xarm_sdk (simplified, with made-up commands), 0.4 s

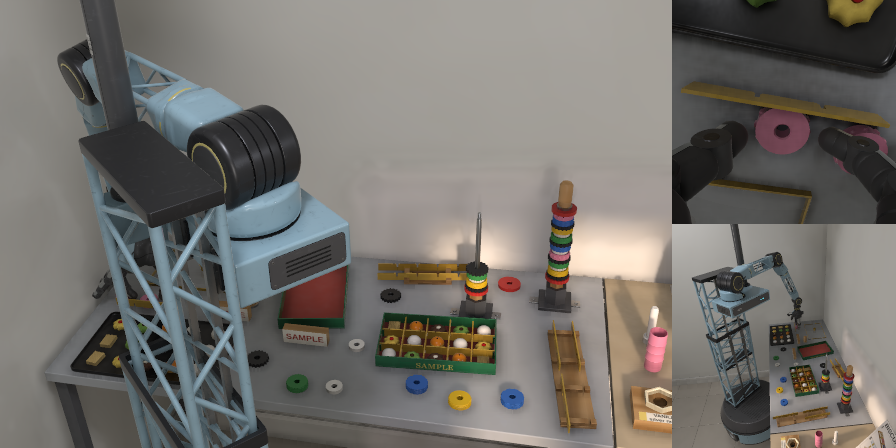R 53 705 794, -2 1 -100, -78 62 2, 57, tips 0 -41 176, 30 124 157, 0 39 178, -30 125 157. Base. Camera -409 -1048 2009, 44 74 -51, 84 -54 -6
arm.set_servo_cartesian([52.7, 704.8, 793.5, 178.6, -0.1, -128.3])
arm.set_gripper_position(316)
arm.move_thumb(0.0, -41.4, 175.8)
arm.move_index(30.3, 124.2, 157.1)
arm.move_middle(0.0, 38.5, 178.0)
arm.move_ring(-30.3, 125.0, 156.5)
base.move(0.0, 0.0, 0.0)

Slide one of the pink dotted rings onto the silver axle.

arm.set_servo_cartesian([51.5, 704.0, 781.8, 178.4, 0.0, -128.2])
arm.set_gripper_position(232)
arm.move_thumb(0.0, -33.5, 175.8)
arm.move_index(30.3, 125.2, 157.3)
arm.move_middle(0.0, 29.8, 178.0)
arm.move_ring(-30.3, 124.6, 156.1)
